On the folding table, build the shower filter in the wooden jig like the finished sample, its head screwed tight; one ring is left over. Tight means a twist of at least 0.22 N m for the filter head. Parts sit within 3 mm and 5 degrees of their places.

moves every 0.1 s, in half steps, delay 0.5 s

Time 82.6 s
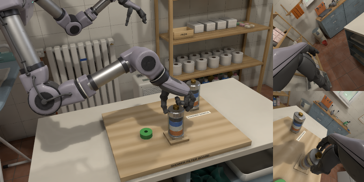C528 R526612421500600499595500530059t515509624i524583625m505584625r489540564l473537558e425582400 L491576614500600500404500472096t515512623i526395624m505394625r484394622l460398603e404565576

Rt500505500i500498500m500497499
Rt501519498i499493499m500493498r500501498l500501498
Rt501531494i499487498m500488496r500500497l500500497
R500500500500510500500t502533492i499485497m500486496
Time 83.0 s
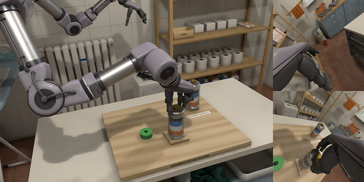C528 R526611422501600499561500579055t515511624i524581625m505581625r489540566l473537559e434576388 L491576614500600500404500472096t515512623i526395624m505394625r484394622l460398603e404565576

R500500500500532500500t502533492i499483497m500484496r500500497l500500498
R500500500500552500500r500500497l500500498
R500500500500560498500l500500498
R500500500500560498500t504532492r500500497l500500498
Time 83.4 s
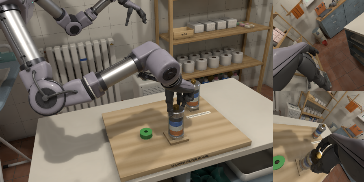C528 R526611422500600500559500581051t515512624i523579625m505579625r489540565l473538558e435575387 L491576614500600500404500472096t515512623i526395624m505394625r484394622l460398603e404565576

R500500500500560500500
R502500500500560500500r500501497l500501498
R502500500500558498500
R500500500498558498500
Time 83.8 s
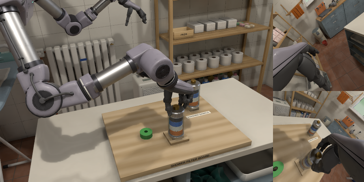C528 R526612421500600499574501568050t514514624i523579625m505579625r489540561l473538556e431577390 L491576614500600500404500472096t515512623i526395624m505394625r484394622l460398603e404565576

R500500500498558500500r500501499l500501498
R502500500500558500500
R502500500500558500500
R500500500498552500500t507533492r500501499l500501499
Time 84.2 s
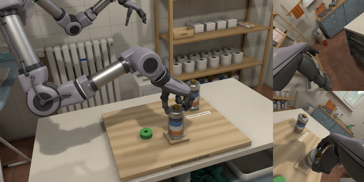C528 R526612421500600500597500524050t513514624i523579625m505579625r488541558l473538553e425582399 L491576614500600500404500472096t515512623i526395624m505394625r484394622l460398603e404565576

R500500500500482500500
Rt511533492m500483495l500501500
hold
R501500504
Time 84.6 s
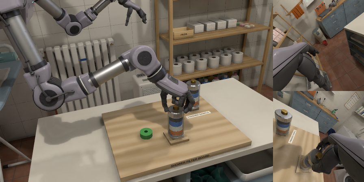C528 R526612422500600501599500483050t511514624i523578625m505579625r488542557l472539551e424585413 L491576614500600500404500472096t515512623i526395624m505394625r484394622l460398603e404565576

Rt503533492m500485496
hold
R500500500500506498500
R500500500498514498500
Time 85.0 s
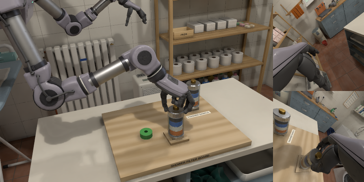C528 R526612421500600500599500485050t516514624i523578625m505578625r488543556l472540551e424585413 L491576614500600500404500472096t515512623i526395624m505394625r484394622l460398603e404565576

R502498502498520500500
R502498502500522500500
R500500500500522500500
R500500498500522500500
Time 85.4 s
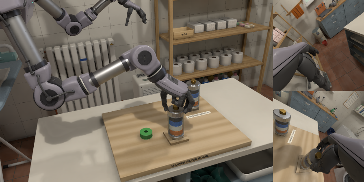C528 R526612421500600501599500485050t516513624i523578625m505578625r488543556l472540551e424585413 L491576614500600500404500472096t515512623i526395624m505394625r484394622l460398603e404565576

R500500500500500500500
hold
Rt510533492
hold
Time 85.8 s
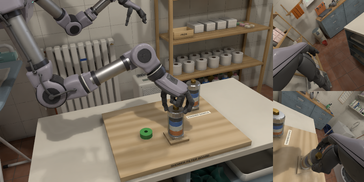C528 R526612422500600500596500472050t512514624i523578625m505579625r488543556l472540551e424585417 L491576614500600500404500472096t515512623i526395624m505394625r484394622l460398603e404565576

hold
R500500500500500500500t508530493i499485497m500485496
R500500500500498500500t504514499i499493500m500493499
R500498500500498500500t499500500i500501500m500500501
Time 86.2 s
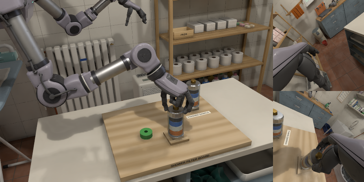C528 R526612422500600500596500471050t512514624i523578625m505579625r488543556l472540551e424585418 L491576614500600500404500472096t515512623i526395624m505394625r484394622l460398603e404565576

R500496500t499499500m500501500
R500488500500496500500
R500478500500488500500t501500500i500501500m500501499
R500466500500480500500t501499500i500501500m500501500
R500456500500474500500t501495500i500505500m500505500r500499502l500499501
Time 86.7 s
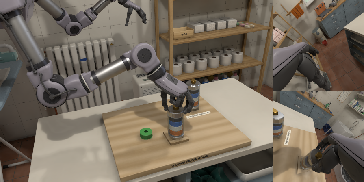C528 R526612422500600500596500473050t513514624i523578625m505579625r488543556l472540551e424585418 L491576614500600500404500472096t515512623i526395624m505394625r484394622l460398603e404565576

R500452498500470500500t501492500i501508500m500508500r500499505l500499504
R500452498500470500500t502491500i501511500m500511500r500499505l501497506
R500450498500470500500t502491500i501511500m500511500r500499505l501498506
R500452498500472500500i501507500m500507500r500499505l500499504
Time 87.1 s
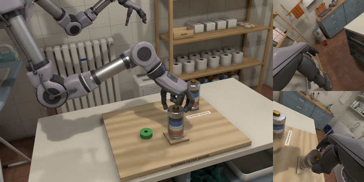C528 R526609422500600500597500477053t512512624i524580625m505581625r488543556l472540551e425585416 L491576614500600500404500472096t515512623i526395624m505394625r484394622l460398603e404565576

R500462498500478500500i500502500m500502500r500499505l500500503
R500474500500484500500
R500486500
hold
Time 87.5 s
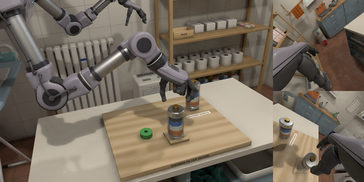C528 R526600422500600500600500497068t513505624i524588625m505588625r488541560l473539554e428583409 L491576614500600500404500472096t515512623i526395624m505394625r484394622l460398603e404565576

hold
hold
hold
hold
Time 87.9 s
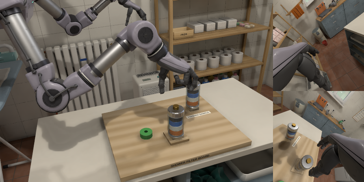C528 R526592421500600499599500513080t515499624i525594626m505595625r489540565l473538559e431581403 L491576614500600500404500472096t515512623i526395624m505394625r484394622l460398603e404565576

hold
hold
hold
hold
